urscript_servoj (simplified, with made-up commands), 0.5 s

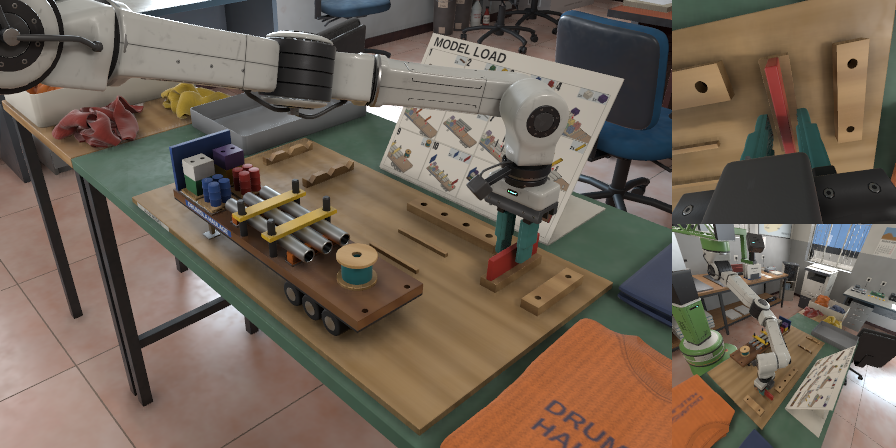R joints 14 71 80 39 -70 -81 -35, 830 -400 61, 0 0 -100, -31 -95 0, 27. Torso joints 446. Base. Camera -16 -607 606, 73 46 -51, 52 -85 -2
servoj([0.2511, 1.2309, 1.3997, 0.6831, -1.2266, -1.4133, -0.6188])
rq_move(181)
set_torso([0.446])
set_base([0.000, 0.000, 0.0000])

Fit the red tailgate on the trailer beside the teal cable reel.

servoj([0.2520, 1.2312, 1.3991, 0.6813, -1.2264, -1.4132, -0.6180])
rq_move(254)
